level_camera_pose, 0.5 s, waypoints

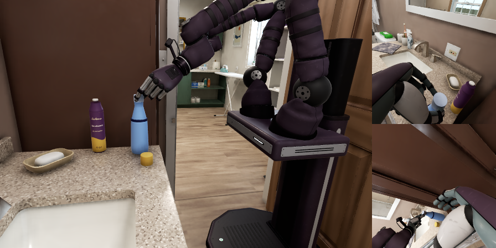R 40 -17 1074, -2 2 -100, -92 39 3, 114, tips 15 -24 137, 21 109 141, 4 109 141, -13 110 136, -28 111 118. L -142 140 731, -67 71 22, 29 -2 96, 12, tips 13 -23 139, 14 -63 140, 7 -37 65, -9 -36 58, -23 -36 52. Camera 336, 1 30 95, 100 -4 0
R510496519498502400408539503114t500500500i500500500m500500500r500500500l500500500 L464535433433571522529498596012t500500500i500500500m500500500r500500500l500500500

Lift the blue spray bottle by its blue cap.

L465536433431568525529495596016t500503500i500497500
